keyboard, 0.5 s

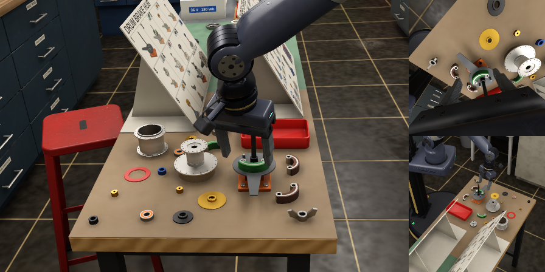R 44 482 797, 11 97 23, -89 -1 45, 74. Camera 573, -3 48 88, 100 7 0

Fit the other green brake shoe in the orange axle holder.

> a23 r5 w67 e52
